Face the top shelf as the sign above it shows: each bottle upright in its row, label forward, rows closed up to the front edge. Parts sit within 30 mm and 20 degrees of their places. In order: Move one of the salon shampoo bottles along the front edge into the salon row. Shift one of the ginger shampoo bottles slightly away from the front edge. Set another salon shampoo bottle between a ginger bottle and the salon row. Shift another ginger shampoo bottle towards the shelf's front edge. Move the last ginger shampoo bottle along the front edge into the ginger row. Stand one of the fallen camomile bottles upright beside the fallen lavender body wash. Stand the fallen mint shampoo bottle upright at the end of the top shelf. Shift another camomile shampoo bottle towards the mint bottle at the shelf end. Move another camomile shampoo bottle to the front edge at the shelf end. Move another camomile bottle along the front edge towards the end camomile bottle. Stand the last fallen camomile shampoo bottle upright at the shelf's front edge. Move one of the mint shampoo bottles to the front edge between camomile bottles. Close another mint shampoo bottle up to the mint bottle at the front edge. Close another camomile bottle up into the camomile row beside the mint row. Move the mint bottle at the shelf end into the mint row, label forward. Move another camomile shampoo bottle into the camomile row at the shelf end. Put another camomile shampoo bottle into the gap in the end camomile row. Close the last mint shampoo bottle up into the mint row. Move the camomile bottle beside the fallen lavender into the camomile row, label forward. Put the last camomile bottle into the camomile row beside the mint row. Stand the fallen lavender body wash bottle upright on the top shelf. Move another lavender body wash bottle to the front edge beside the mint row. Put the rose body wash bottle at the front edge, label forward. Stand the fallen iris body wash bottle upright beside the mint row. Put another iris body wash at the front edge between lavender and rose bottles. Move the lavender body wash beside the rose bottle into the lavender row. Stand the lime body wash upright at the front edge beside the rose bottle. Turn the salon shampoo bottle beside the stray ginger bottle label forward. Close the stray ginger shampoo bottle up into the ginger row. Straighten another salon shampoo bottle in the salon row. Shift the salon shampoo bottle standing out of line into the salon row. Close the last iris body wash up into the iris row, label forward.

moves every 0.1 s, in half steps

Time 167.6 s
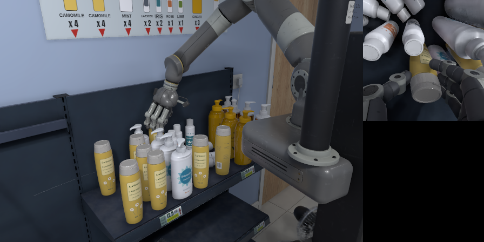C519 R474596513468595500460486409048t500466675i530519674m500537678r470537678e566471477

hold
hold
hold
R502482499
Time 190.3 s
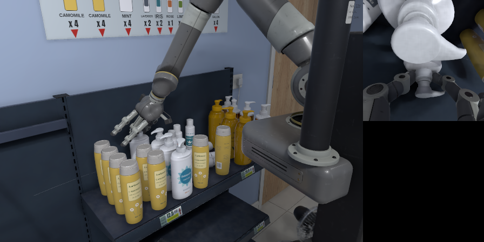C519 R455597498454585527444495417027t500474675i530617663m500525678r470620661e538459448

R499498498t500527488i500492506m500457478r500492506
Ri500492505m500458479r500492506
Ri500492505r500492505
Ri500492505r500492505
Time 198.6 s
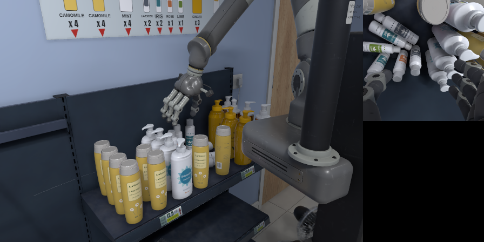C519 R501578495472595513433491426118t500425676i530566678m500566678r470565678e581444448

R543506502496504491500t500508500i500488500m500488500r500489500
R543506502494504492500t500509500i500488500m500488500r500488500
R544506504494504492500t500510500i500488500m500488500r500489500
R543506502496504491500t500511500i500495500m500495500r500495500
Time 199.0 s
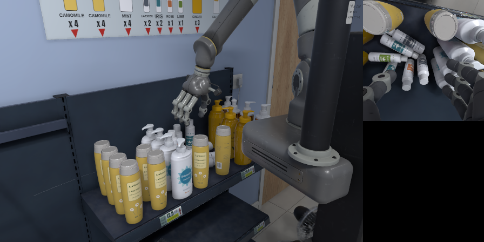C519 R511580496478597510431492428094t500435676i530551678m500552678r470551678e584444448

R543506502496502491500t500511500i500495500m500495500r500496500
R543506502496502491500t500511500
R543506502496504491500t500511500i500498500
R543506502496504491500t500503500i500497500m500497500r500496500
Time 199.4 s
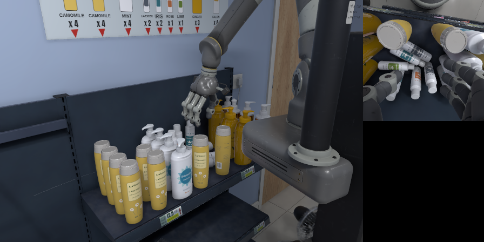C519 R520581496485599508429494430077t500447676i530547678m500547678r470547678e586443447

R542508500496504491500t500511499i500493499m500492499r500492499
R543508502496502491500t500502500i500499500m500499500r500499500
R541506503497502493500t500502500i500502500m500502500r500503500
R538506502495504494500
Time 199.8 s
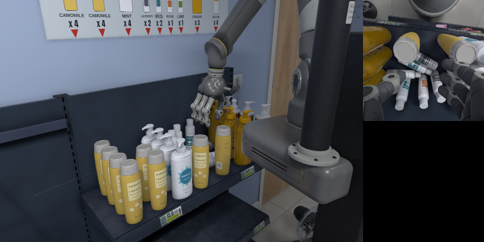C519 R530583496491599505427497432069t500452676i530544678m500544678r470544678e587443446

R536506501495502494500t500499500r500502500
R532506503497502493500
R529504502497502493500
R525504502497502495500
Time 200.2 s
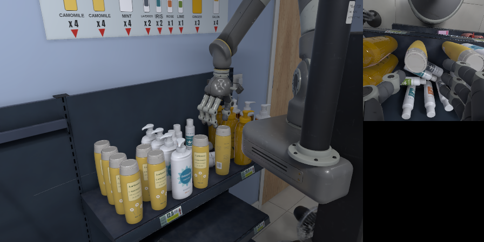C519 R537584497496600502426498433071t500452676i530546678m500546678r470546678e588443447

R522504501497502495500
R518504501
R513502500499500498500
R511502499499500498500
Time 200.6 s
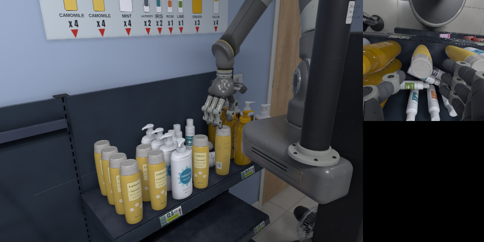C519 R541585497498600501425499434071t500452676i530546678m500546678r470546678e589444447

R509502500498502496500
R507502501
R507500501
hold
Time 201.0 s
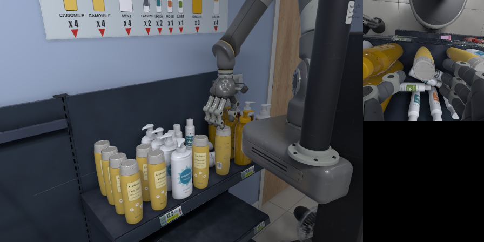C519 R543585497500600500424500435071t500452676i530546678m500546678r470546678e589444447

R502500499
hold
hold
R497528499
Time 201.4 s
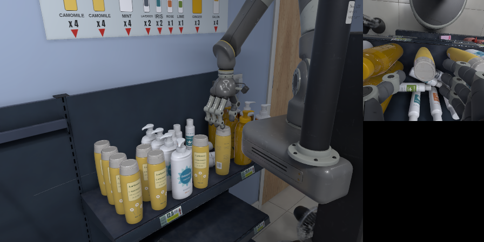C519 R543585497500600500424500435071t500452676i530546678m500546678r470546678e589444447

R497554499t500504500i500496500m500496500r500496500
R497558499t500512500i500488500m500488500r500488500
R500542500t500512500m500488500r500488500
R502522499t500512500i500488500m500488500r500488500
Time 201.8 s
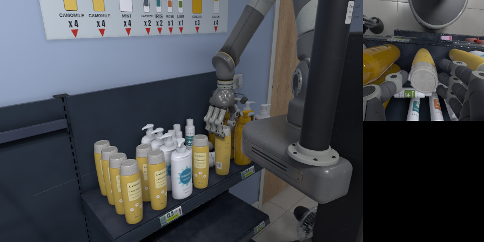C519 R543596497500600500424500435055t500460676i530537678m500538678r470537678e587449456

Rt500512500i500489500m500501500r500489500
R503500501500500500500t500506498i500499499m500497499r500498499
R503500503t500515495i500496498m500489497r500496498
Rt500525490i500492497m500480495r500490496
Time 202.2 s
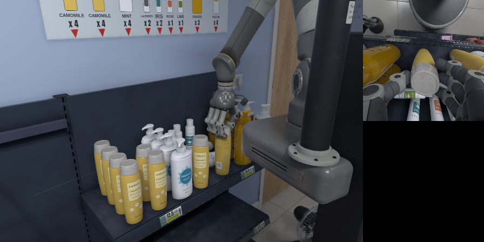C519 R543597497500600500424499434049t500466676i530530677m500538678r470531677e587449456

R503500501t500525491r500489497
Rt500526491i500490498m500475495r500486497
Rt500526491m500474494
Rr500486497
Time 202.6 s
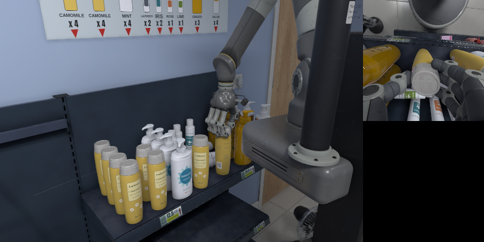C519 R544597497499600499424499435047t500468675i530522675m500538678r470529677e587449457

hold
hold
hold
hold
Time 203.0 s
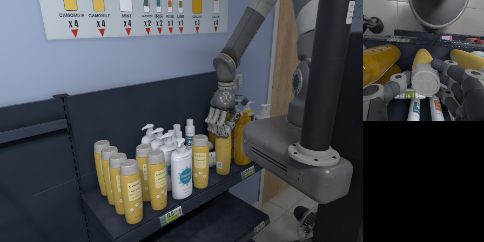C519 R544597497499600500424499435047t500468675i530522675m500538678r470529677e587449456

hold
R500494500
R500486500
R500476500
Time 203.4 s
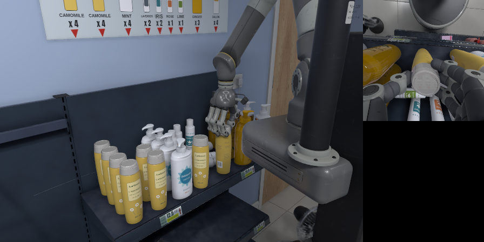C519 R544596497500600500424500434047t500468675i530522675m500538678r470529677e587449456

R500470500
R500476500
R500488500
hold
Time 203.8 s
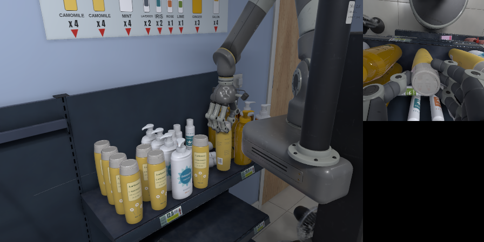C519 R544592497500600500424500435047t500468675i530522675m500538678r470529678e588447452

hold
R490486498500504500500
R480470496500512500500
R461446492500524500500
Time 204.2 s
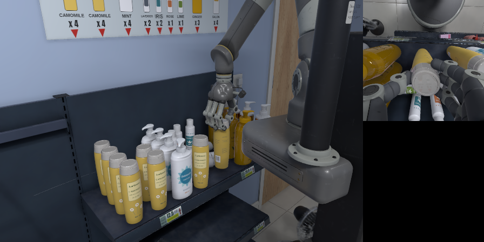C519 R541588497500600500420500440047t500468675i530522675m500538678r470529678e587446451

R442424489500534500500
R428410487500540500500
R422404488500544500500
R417402488498546501500
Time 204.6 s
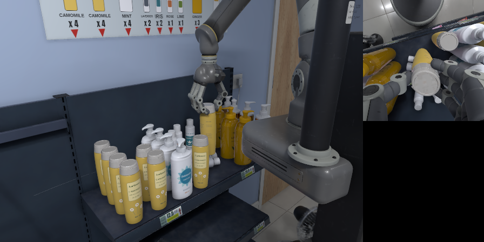C519 R525568494500600500405500468047t500468675i530522675m500538678r470529678e582440440

R417402488498546501500
R418402485500548500500
R416404481500548500500
R414408476498548501500
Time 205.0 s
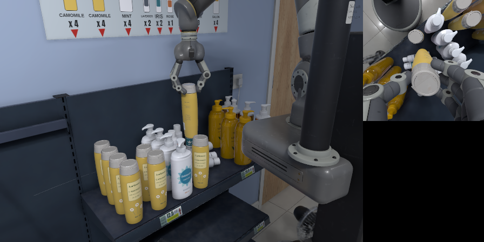C519 R506547490500600500400500504047t500468675i530522675m500538678r470529678e577438433

R414412471499548503500
R409422465501548502500
R406438458501548502500
R398460455501550502500
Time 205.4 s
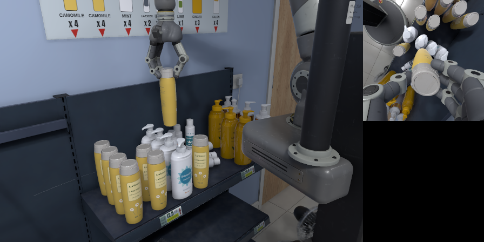C519 R485532482499600501409499540047t500468675i530522675m500538678r470529678e570439433

R394482452499552503500
R398512455499552503500
R407538461501554502500
R423566472501554502500e439534530
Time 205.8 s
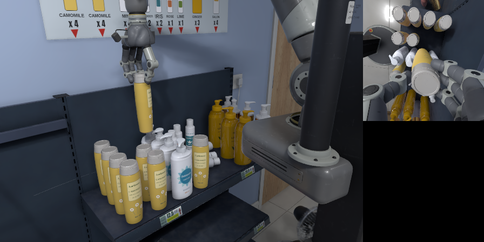C519 R464537473499600501432499574047t500468675i530522675m500538678r470529678e557445438

R439588482501554502500
R458608491501554502500
R473618495502552504500t500525492i500495498m500473493
R488620492502550504500
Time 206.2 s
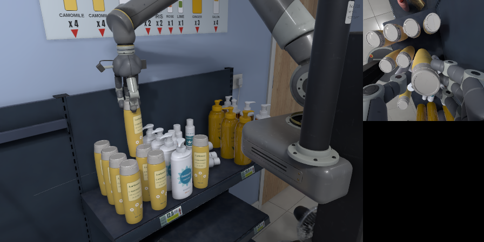C519 R454562470500600502467498594047t500468675i530522675m500538678r470529678e544454444

R497618495501548502500
R504610494501542502500
R506602493501538502500
R507588490501532502500e473528513
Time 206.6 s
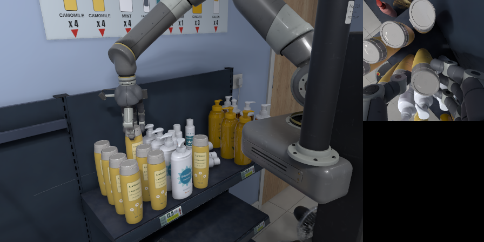C519 R454586468501600502498498600047t500467675i530521675m500538678r470529678e535461447

R509576491501526502500
R506552495501516502500
R504532498501508502500t500520494i500497499m500480495r500490497
R503512501t500507499i500499500m500493499r500497499
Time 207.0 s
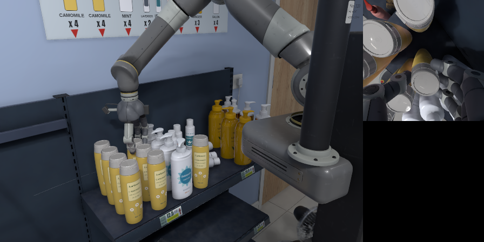C519 R455597467500600502509498600048t500467675i530521675m500538678r470529678e530466448

Rt500499500i500501500m500501500r500501500
Rt500498500i500502500m500502500r500502500
Rt500497500i500504500m500503500r500503500
Rt500496500i500505500m500504500r500504500
Rt500488500i500519502m500510500r500514500
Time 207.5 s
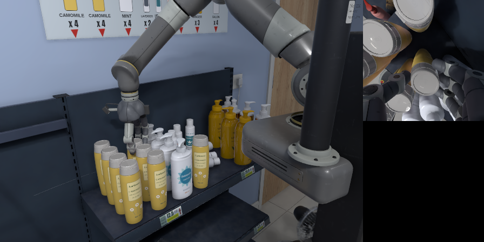C519 R455597467500600502509498600055t500463676i530525675m500541678r470532678e530466448

R501500502i500518502m500506500r500512500
Rt500493500i500514502m500501500
Rt500497500m500497500
hold
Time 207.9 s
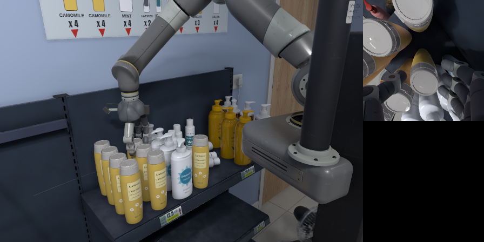C519 R455597467500600502509498600068t500454676i530543678m500545679r470544678e530466449

Ri500502500
R501500502
hold
R501500502
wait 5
R501482502500496500500
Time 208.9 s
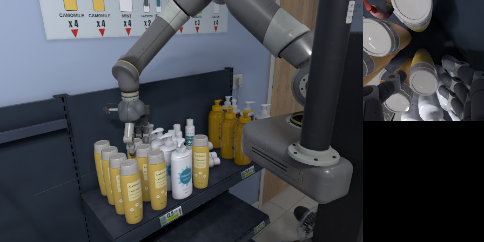C519 R455597468500600502509498600068t500454676i530544678m500545679r470544678e530466449

R501464502500492500500
R506450504500478500500
R517444508501464497500t500496500i500504500m500504499r500505500
R541446512502450499500
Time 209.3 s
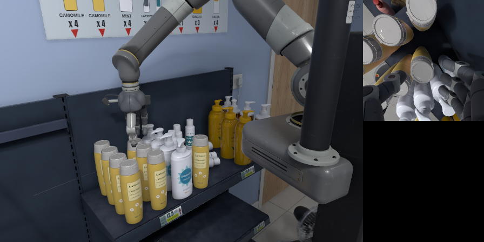C519 R457587469500600503492497600069t500453676i530545678m500545678r470545678e536461448

R568452513502438499500t500496500
R599462514502428499500
R619474514500424500500
R625488513498426501500e602458497
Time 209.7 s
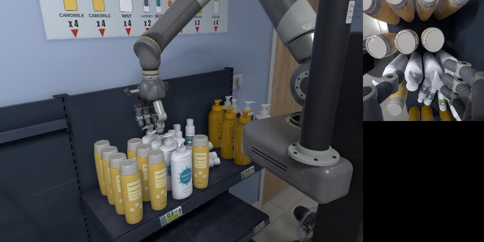C519 R477579472498600504443495582075t500450676i530548678m500548678r470548678e554450446

R622496512498428501500e595466496
R622506512497428499500
R621514510496428495500
R604524509497438495500
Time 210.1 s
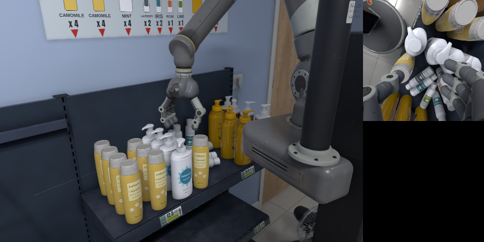C519 R504580474496600501408496539076t500450676i530548678m500549678r470549678e573443444

R581530509499448494500
R554526506499464494500
R530516504500478496500
R516508501501490497500
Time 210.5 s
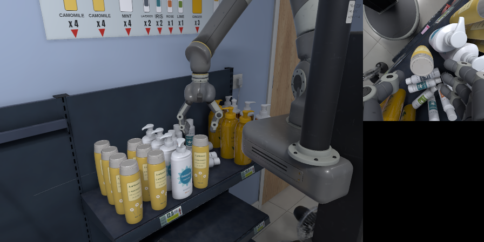C519 R516585475499600500401499513076t500450676i530548678m500549678r470549678e578443446

hold
R499500498499500498500
hold
R500500500
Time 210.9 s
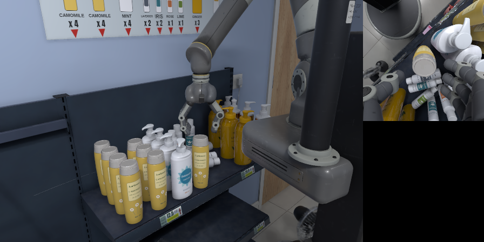C519 R518585475500600500400500510076t500450676i530548678m500549678r470549678e578443446

R501502502
R500522500
R500548500t500503500i500498500m500497500r500498500
R501556502t500511500i500489500m500489500r500489500
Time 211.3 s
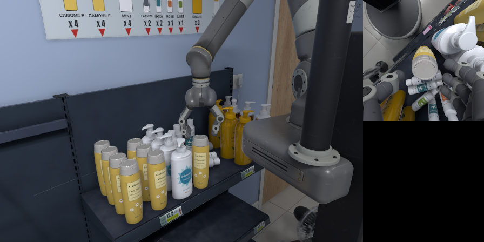C519 R518591475500600500400500510075t500450676i530548678m500548678r470548678e576446450

R500546500t500512500i500488500m500488500r500488500
R501526497t500512500i500488500m500488500r500488500
R502508499t500512500i500488500m500488500r500488500
R504500500t500501500i500501500m500500501r500501500
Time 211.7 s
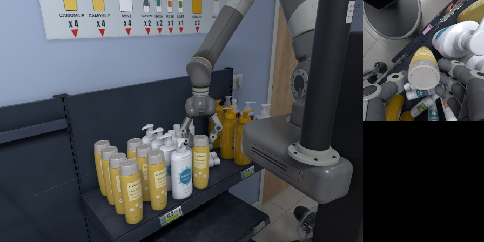C519 R518597475500600500400500510052t500462676i530534678m500537678r470534678e573449454

Rt500509498i500498499m500495499r500498499
Rt500520494i500492498m500489497r500494498
R502500499t500528490i500486496m500483496r500487497
R502500499t500525491r500490498
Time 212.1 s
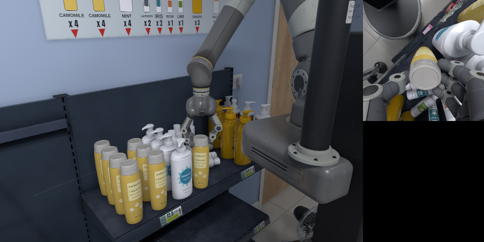C519 R518597475500600500400500510049t500466675i530535678m500538678r470528676e573449454

Rt500527491i500481496m500478495r500491498
Rm500477495
hold
hold
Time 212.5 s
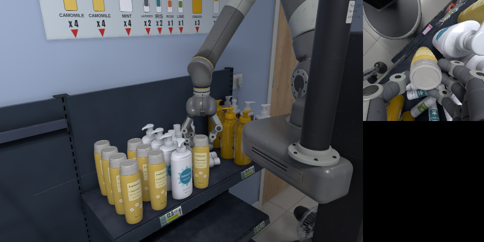C519 R518597475499600500400499510048t500467675i530535678m500538678r470519674e573448454

hold
hold
hold
R500494500
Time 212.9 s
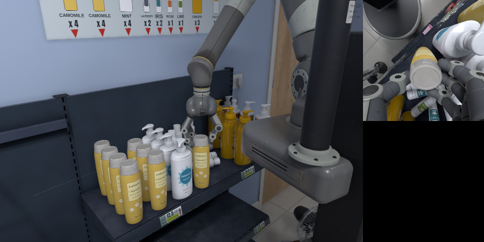C519 R518597475500600500400500510048t500467675i530535678m500539678r470519674e573448454

R500488500
R500478500
R500470500
R502474499
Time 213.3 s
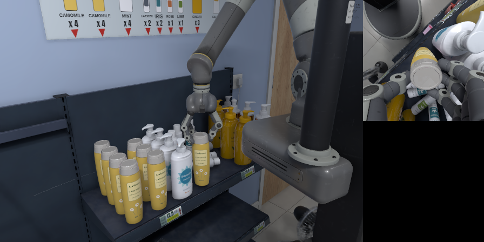C519 R518593475500600500400500510048t500467675i530535678m500539679r470519674e575447451

hold
R500496500
hold
R500496500
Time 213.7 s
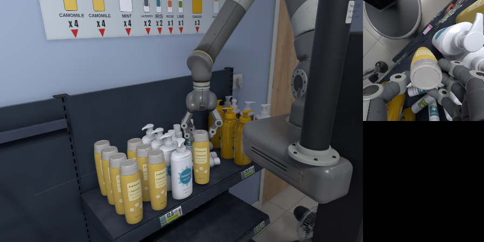C519 R518592475500600500400500510048t500467675i530536678m500539679r470519674e576446450

R499486503500496500500
R493468510500492500500
R485438520500486500500t500525492i500479494m500476494
R479410527500478500500e529484473
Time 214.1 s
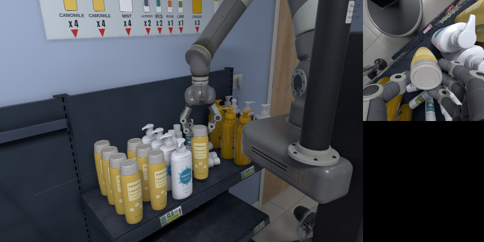C519 R517585478500600500400500504048t500467675i530535678m500539679r470519674e578444447

R470392531498472501500e528482470
R466384531498470501500e516484468
R456382529500470500500
R450384525500470500500
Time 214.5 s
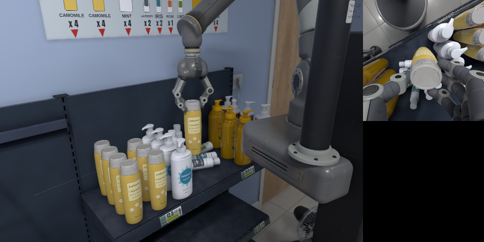C519 R509561484499600500402500481048t500467675i530535678m500539679r470519674e582440440

R441390521498470501500
R434398515498472501500
R422410507500472500500
R410422500500472500500
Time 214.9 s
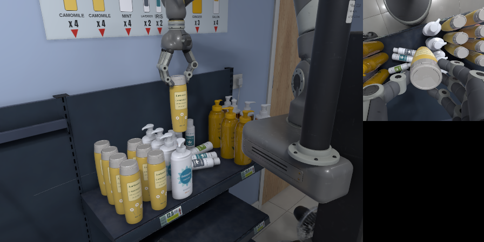C519 R495538488499600500409499460048t500467675i530535678m500539679r470519674e579442442

R398446494498476501500
R388468490498478501500
R380492489500476500500
R376510489500474500500
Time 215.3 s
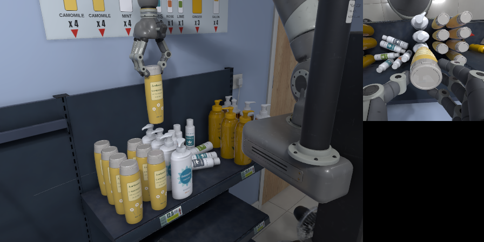C519 R470531486500600498418499443048t500467675i530535678m500539679r470519674e563451454

R386532496499474503500e406570544
R402552503499476503500e417570536
R428568507499480503500e436562528
R452580505501486502500e458550524
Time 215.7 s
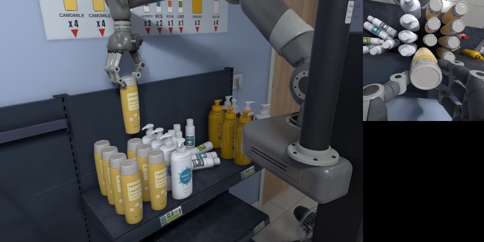C519 R448542486500600497429498429048t500467675i530535678m500539679r470519674e543466461

R475592503
R489596501502502504500
R499596498500506504500
R503592497499508503500
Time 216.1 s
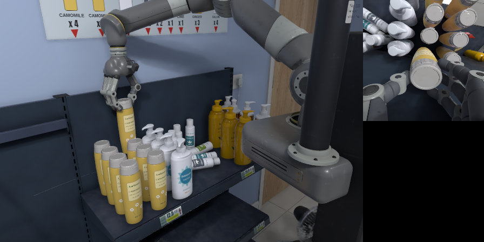C519 R444564485500600497430498429048t500467675i530535678m500539679r470519674e539474466

R503582497501510502500
R503574497501508502500
R502566495498508501500
R500562496498508501500e492532517
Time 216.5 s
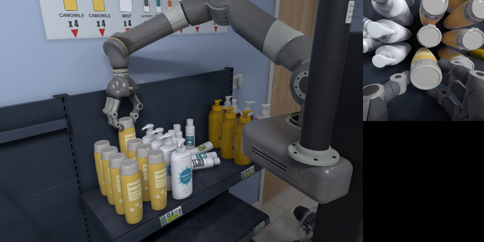C519 R444582484499600497425498433048t500467675i530535678m500539679r470519674e537480469

R498562496500506500500e491532515
R498560496501506502500e490528511
R498546496e493520508
R500532496500502500500t500521494i500483496m500479495e494516505
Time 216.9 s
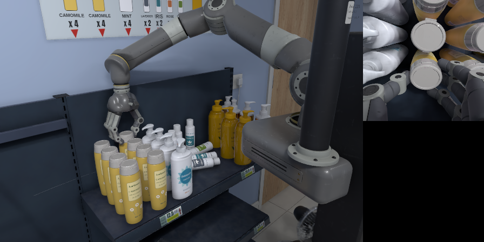C519 R444595483499600498423498437048t500467675i530535678m500539679r470519674e534487472

R501514497500502500500t500509498i500493498m500491498
Rt500499500i500501500m500501500r500501500
R500502500t500498500i500502500m500502500r500502500
Rt500498500i500503500m500503500r500504500
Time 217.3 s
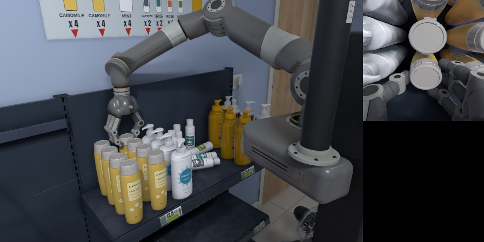C519 R444597483499600498422498437052t500465675i530537678m500540679r470520674e534488472

Rt500497500i500504500m500504500r500505500
Rt500489500i500510500m500509500r500519502
Rt500487500i500508500m500507500r500520503
Rt500491501i500504500m500502500r500517503
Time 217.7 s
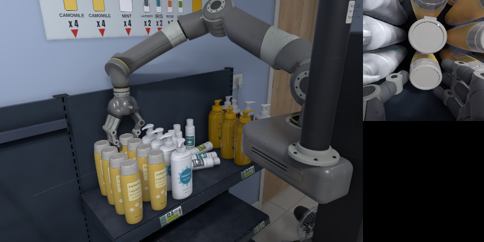C519 R443597483499600498422498437068t500457675i530545678m500547679r470535676e534488472

Rm500498500r500509502
Rt500499500r500505501
hold
R499498498
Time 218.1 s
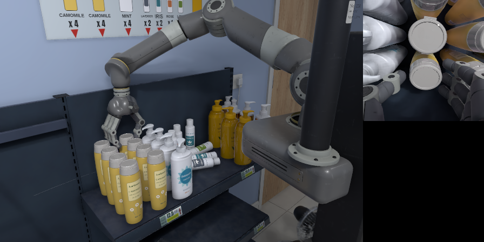C519 R443597483499600498422498437070t500453676i530546678m500546679r470545678e534488472

hold
R499500498
Rm500500499
R500500500
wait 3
